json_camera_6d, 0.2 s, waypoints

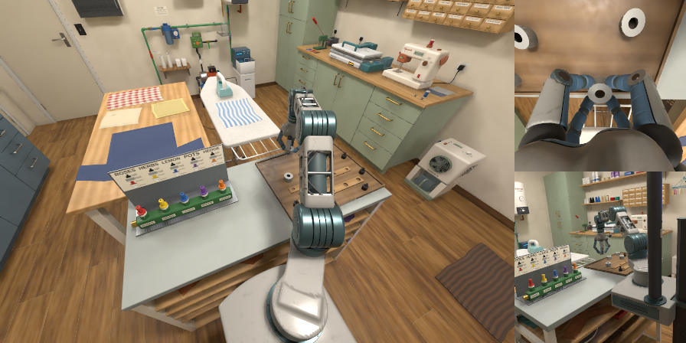R 162 -115 946, 0 69 72, -93 -26 25, 35, tips 0 -27 157, 26 0 157, 0 27 157, -28 0 157. Base. Head -23 46. Camera 704, 0 -70 -72
{"arm": {"position": [0.162, -0.115, 0.946], "rotation": [-0.357, 0.673, -0.648, -0.934, -0.259, 0.246], "gripper": 0.035, "thumb": [0.000, -0.027, 0.157], "index": [0.026, 0.000, 0.157], "middle": [0.000, 0.027, 0.157], "ring": [-0.028, 0.000, 0.157]}, "base": [0.000, 0.000, 0.000], "head": [-0.401, 0.799]}

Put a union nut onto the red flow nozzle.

{"arm": {"position": [0.125, -0.100, 0.907], "rotation": [-0.341, 0.675, -0.655, -0.940, -0.247, 0.236], "gripper": 0.020, "thumb": [0.000, -0.013, 0.151], "index": [0.005, 0.000, 0.146], "middle": [0.000, 0.005, 0.147], "ring": [-0.006, 0.000, 0.146]}, "base": [0.000, 0.000, 0.000], "head": [-0.400, 0.799]}
